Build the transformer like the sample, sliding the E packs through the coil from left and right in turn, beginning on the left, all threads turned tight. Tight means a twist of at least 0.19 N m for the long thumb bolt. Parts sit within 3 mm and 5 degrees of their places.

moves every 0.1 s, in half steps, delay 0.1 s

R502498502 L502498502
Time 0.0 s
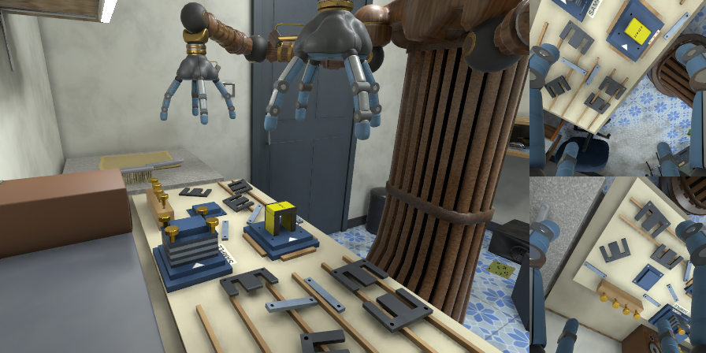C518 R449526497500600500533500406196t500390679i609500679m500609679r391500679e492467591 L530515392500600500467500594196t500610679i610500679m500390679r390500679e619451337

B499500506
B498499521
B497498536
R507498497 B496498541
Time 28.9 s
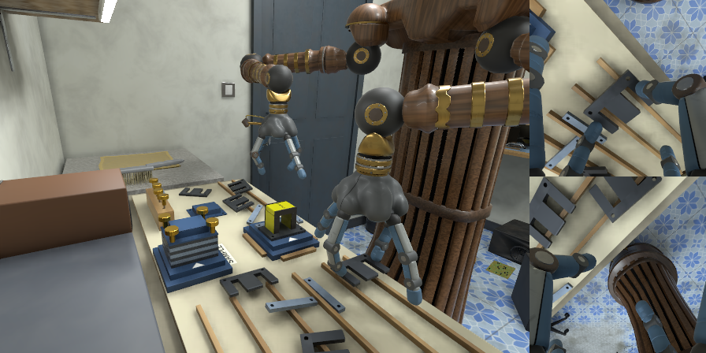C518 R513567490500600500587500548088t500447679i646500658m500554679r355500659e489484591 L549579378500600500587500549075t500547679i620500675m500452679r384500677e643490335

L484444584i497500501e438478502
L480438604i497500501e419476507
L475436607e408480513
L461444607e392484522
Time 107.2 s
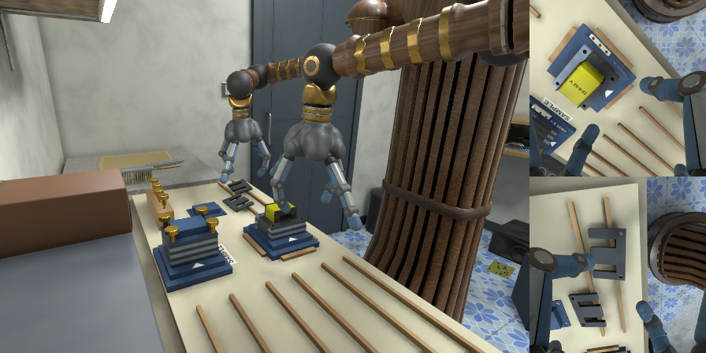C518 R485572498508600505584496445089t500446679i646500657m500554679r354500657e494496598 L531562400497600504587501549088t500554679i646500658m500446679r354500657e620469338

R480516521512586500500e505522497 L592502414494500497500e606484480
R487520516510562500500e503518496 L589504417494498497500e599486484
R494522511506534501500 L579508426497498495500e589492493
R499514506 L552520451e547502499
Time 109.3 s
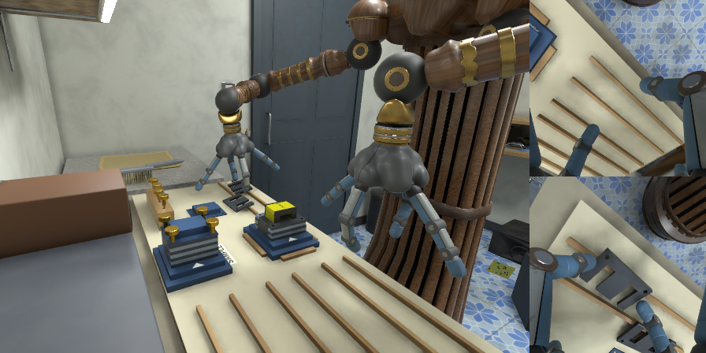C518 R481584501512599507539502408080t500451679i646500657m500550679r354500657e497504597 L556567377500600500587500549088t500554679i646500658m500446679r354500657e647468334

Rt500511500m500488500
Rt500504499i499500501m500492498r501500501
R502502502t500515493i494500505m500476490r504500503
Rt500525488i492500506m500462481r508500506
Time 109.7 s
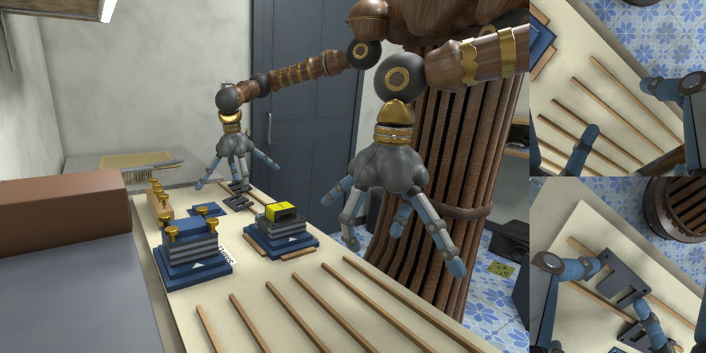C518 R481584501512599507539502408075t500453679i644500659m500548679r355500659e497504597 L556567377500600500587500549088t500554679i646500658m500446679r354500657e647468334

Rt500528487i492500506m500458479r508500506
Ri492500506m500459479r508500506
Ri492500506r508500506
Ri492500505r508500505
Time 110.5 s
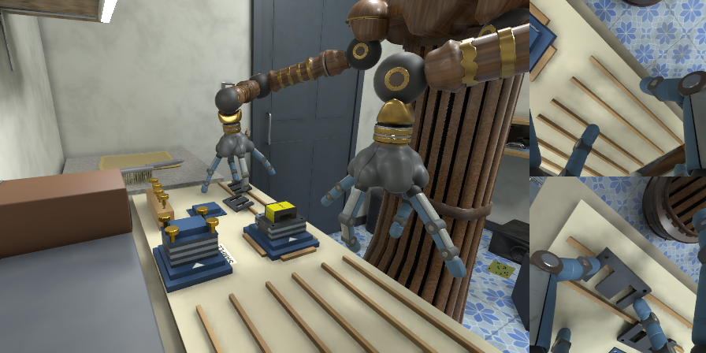C518 R481584501512599507539502408075t500453679i624500673m500548679r375500673e497504598 L556567377500600500587500549088t500554679i646500658m500446679r354500657e647468334

R502498502i492500504r508500504
R502496502
R502492502i497500502r504500502
R502486500
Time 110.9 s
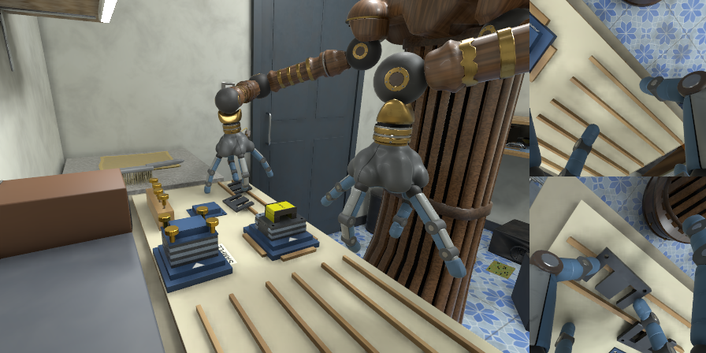C518 R481583502512599507539502408075t500453679i617500677m500548679r383500676e497504598 L555567377500600500587500549088t500554679i646500658m500446679r354500657e647468334

R502482500
R503474494498496502500
R507466485498488502500
R517460454494468499500
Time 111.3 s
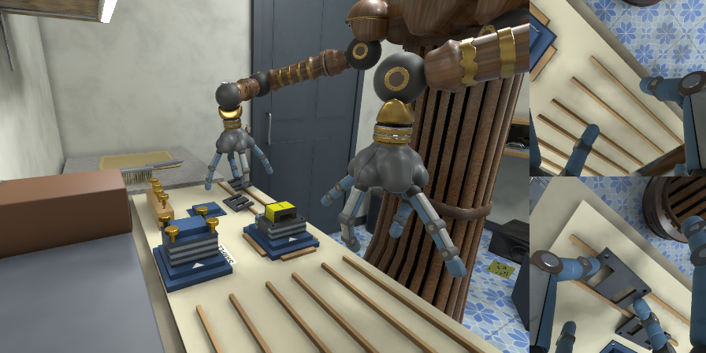C518 R481578500511599507543501410075t500453679i616500677m500548679r384500677e496501597 L556567377500600500587500549088t500554679i646500658m500446679r354500657e647468334

R527456424490448498500
R533456404488436500500e467476427
R536454397485432501500e469474419
R538458395485430501500e472478411
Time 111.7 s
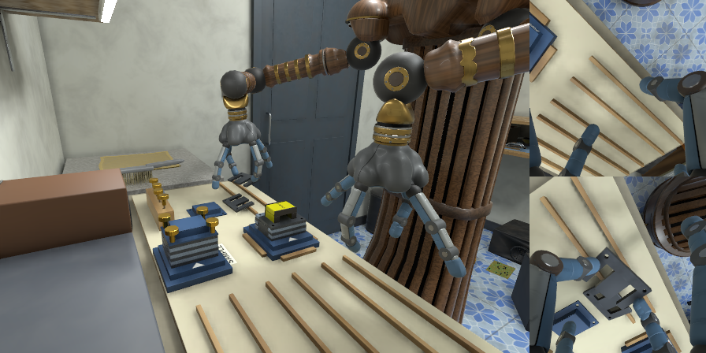C518 R488569480510599503579494438075t500453679i616500677m500548679r384500677e489496582 L555567376500600500587500549088t500554679i646500658m500446679r354500657e647467334

R537464393485428501500e477484410
R537472393485426503500e482486405
R537478391485426503500e488490406
R539488391485426505500e493492401
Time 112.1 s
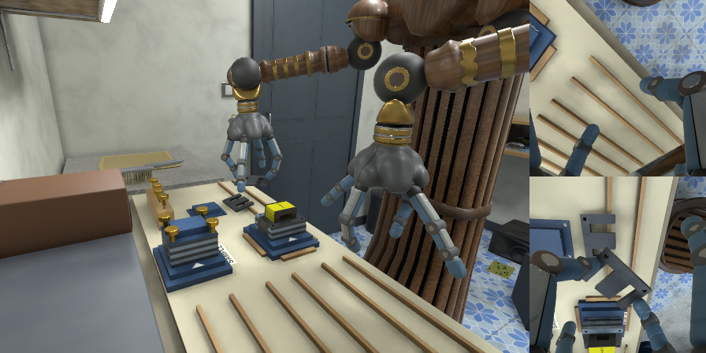C518 R496563455508600498599492491075t500453679i616500677m500548679r384500677e485493561 L556567376500600500587500549088t500554679i646500658m500446679r354500657e647467334

R539496391486426508500e498496404
R535506401486432508500e503500409
R528518416489442506500e507504422
R518528450491464504500
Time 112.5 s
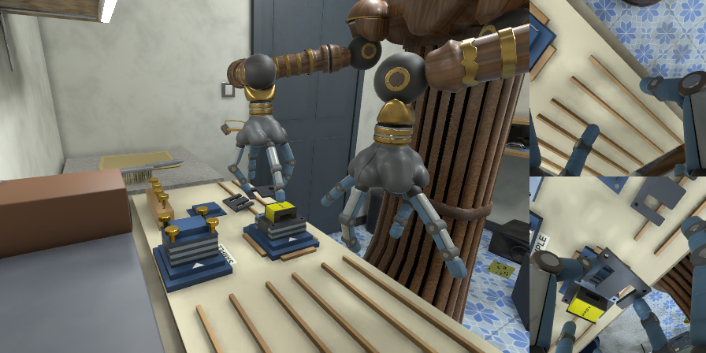C518 R504566431506600493589498546075t500453679i616500677m500548679r384500677e485492541 L556567376500600500587500549088t500554679i646500658m500446679r354500657e647468334

R507528485495486503500
R500518502
hold
hold
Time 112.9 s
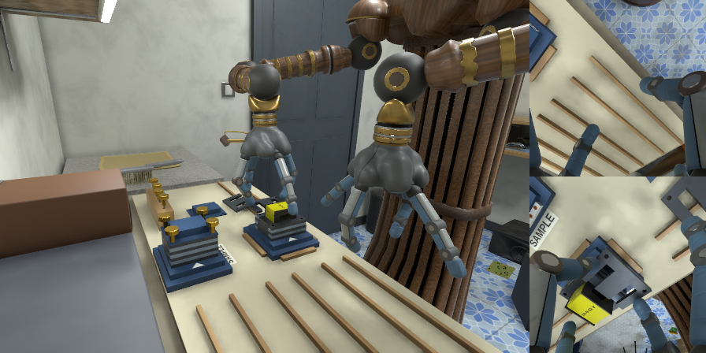C518 R504569430505600492587499549075t500453679i616500677m500548679r384500677e486494539 L555567377500600500587500549088t500554679i646500658m500446679r354500657e647467334

hold
R504500501
R509502498
R513500486
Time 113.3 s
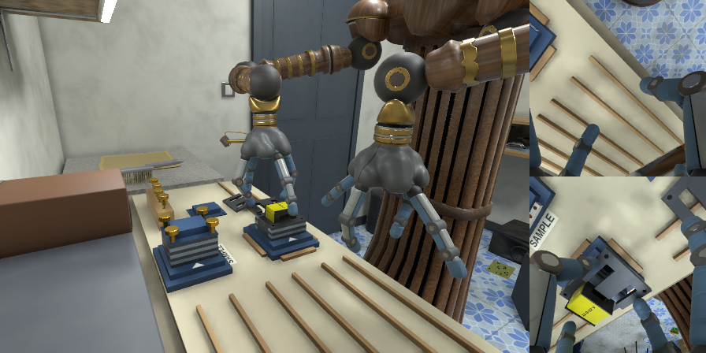C518 R505570429505600492587500548075t500453679i616500677m500548679r384500677e486495539 L556567376500600500587500549088t500554679i646500658m500446679r354500657e647468334

R517498475
R521496467
R523498464
R520500469
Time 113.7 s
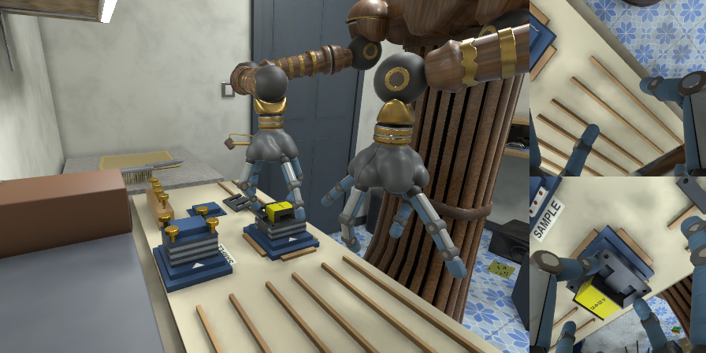C518 R510570421505600492587499549075t500453679i616500677m500547679r384500677e488495531 L556567376500600500587500549088t500554679i646500658m500446679r354500657e647468334

R515502476
R509500487t500520491i508500496m500469486r492500496
Rt500505497i517500491m500489495r483500491
Rt500494500i528500482m500504499r472500482
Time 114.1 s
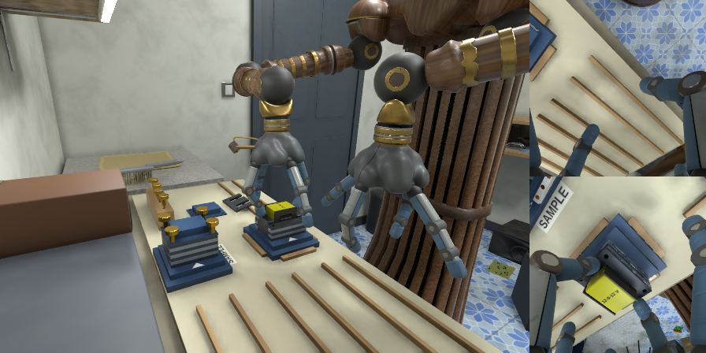C518 R511571419505600492588499548075t500453678i623500674m500547679r377500674e489496527 L556567376500600500587500549088t500554679i646500658m500446679r354500657e647467334

Rt500493501m500507500
Rt500493501i512500491m500508500
R502500502t500497501i505500495m500505501r495500495
hold
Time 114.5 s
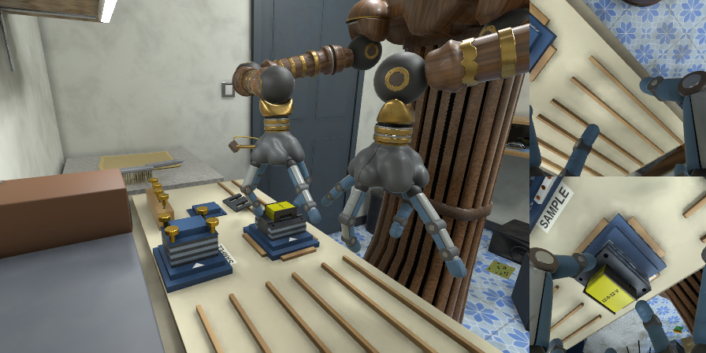C518 R511571419505600492588500548089t500446679i644500659m500554679r356500659e489496527 L556567376500600500587500549088t500554679i646500658m500446679r354500657e647468334

Ri502500498r498500498
Rm500499500r495500496
Rr495500496
Rr497500497
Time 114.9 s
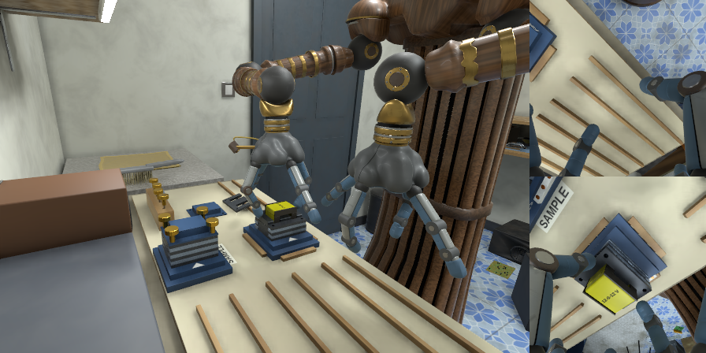C518 R511571419505600492587500548089t500446679i646500657m500554679r354500658e489496527 L556567376500600500587500549088t500554679i646500658m500446679r354500657e647468334

hold
R502496502 L502496502
R499482504500502500500r497500497e499488494 L504488499
R493464505502506500500e497478495 L508480491
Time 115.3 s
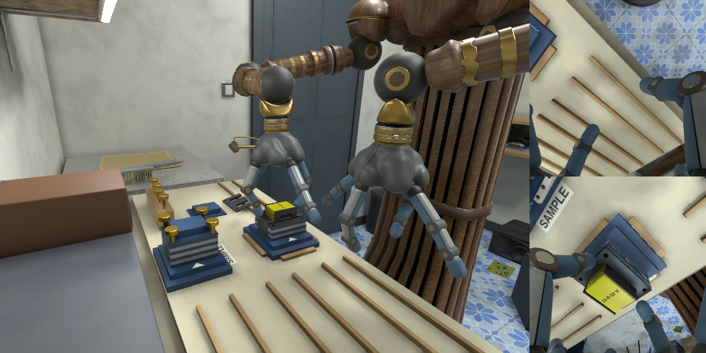C518 R511568419505600492588500547089t500446679i646500657m500554679r357500660e489495527 L556566376500600500587500549088t500554679i646500658m500446679r354500657e647467334

R468452506505526497500e494472497 L517486473
R440450507507550493500t500503500m500497500r498500498 L527496456
R409466509510574492500t500507498i498500502m500492498r499500499 L521508463
R392488512512590492500t500502500i500500501m500498500r497500498e501494494 L512514482
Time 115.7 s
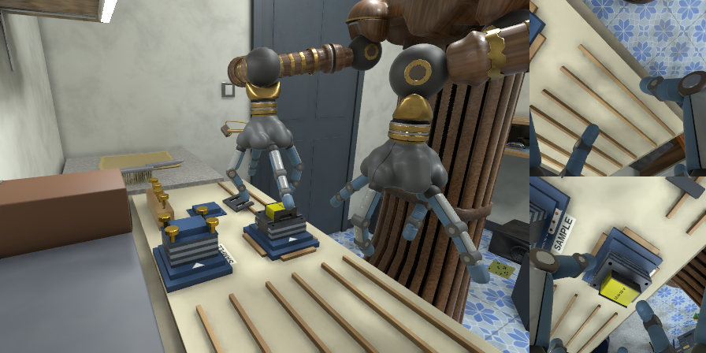C518 R499560420507600495599494514083t500449679i646500658m500551679r357500660e488490528 L560566368500600500587500549088t500554679i646500658m500446679r354500657e655466334

R383500514516594493500r496500496e503490482 L503510496
R381500514515594495500r497500497e505490473
R383498514517596497500e509494463 L501500504
R388500513516594499500i501500499e511488451
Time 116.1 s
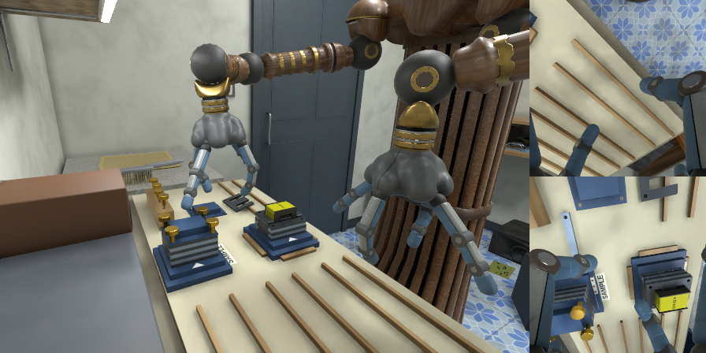C518 R472560422511599501581492443083t500449679i645500659m500551679r354500657e488488524 L560567368500600500587500549088t500554679i646500658m500446679r354500657e655467334

R400520511516584501500
R415542508514570503500
R450566507510542502500i502500498
R485580505
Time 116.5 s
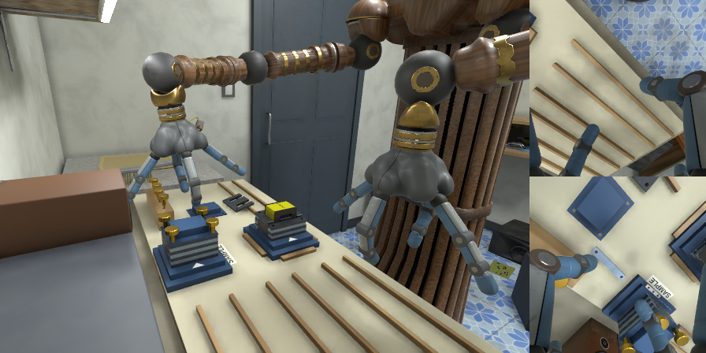C518 R454569424514599506542499409083t500449679i644500659m500551679r354500657e493490513 L561567368500600500587500549088t500554679i646500658m500446679r354500657e655467334

R502568502
R504546503e511518486
R504520503
R504504503
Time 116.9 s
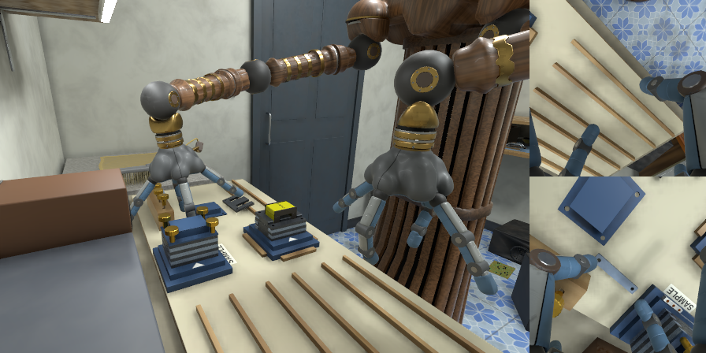C518 R454580424513599506542500409083t500449679i644500659m500551679r354500657e494495511 L561567368500600500587500549088t500554679i646500658m500446679r354500657e655467334

hold
hold
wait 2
L499498504
hold
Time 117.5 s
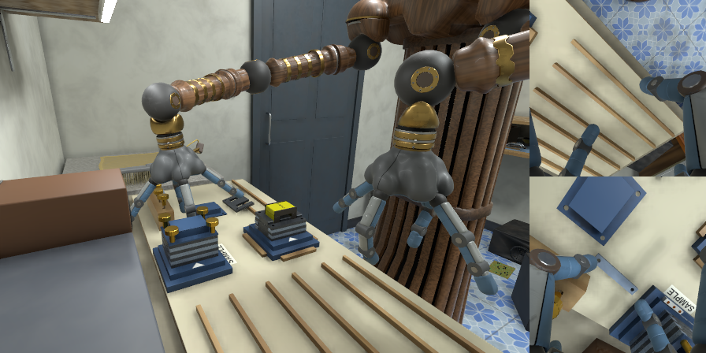C518 R454580424513599506542500409083t500449679i644500659m500551679r354500657e494495511 L560567368500600500587500549088t500554679i646500658m500446679r354500657e655467334

hold
L501496504
hold
R501500504499500504500e500512500
R505510505493500513500e488518530
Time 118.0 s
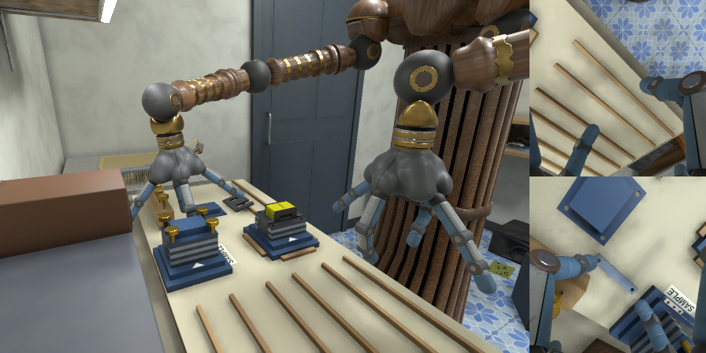C518 R454581424512599506542500409083t500449679i644500659m500551679r354500657e494496512 L560567368500600500587500549088t500554679i646500658m500446679r354500657e655467334

R509518506490500522500
R507520507492500519500
R507524505495500507500
R504516501498500502500
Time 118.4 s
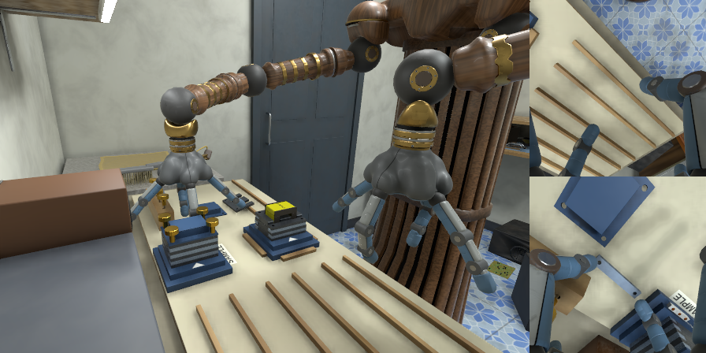C518 R455585424500600501542501409083t500449679i644500659m500551679r354500657e491499522 L560567368500600500587500549088t500554679i646500658m500446679r354500657e655468335

hold
hold
R501498504t500504500i502500498m500497500
Rt500509500m500492500
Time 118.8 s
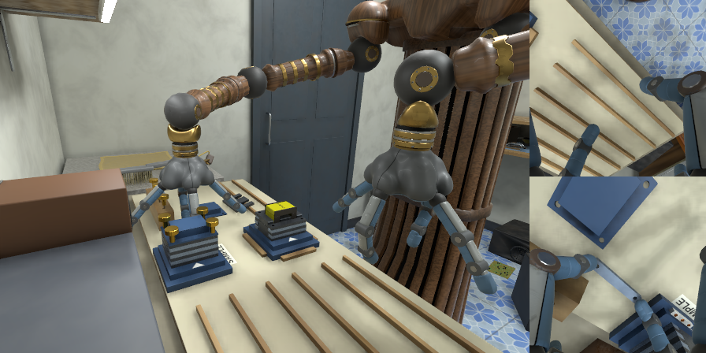C518 R455586424500600500542500409083t500449679i644500659m500551679r354500657e491500521 L560567368500600500587500549088t500554679i646500658m500446679r354500657e655468335

Rt500503499m500497499
Rt500507498i500500499m500489497r504500504
Rt500511496i496500503m500482494r507500506
Rt500513496i493500506m500480494r507500506
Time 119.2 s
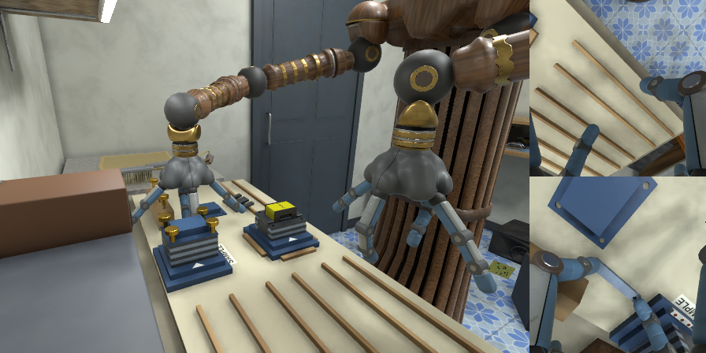C518 R455586424500600500542500409075t500453679i641500662m500548679r355500659e491500522 L560567368500600500587500549088t500554679i646500658m500446679r354500657e655468335

Ri494500505r508500506
Ri495500503r508500506
Ri495500503r508500506
Rr508500505
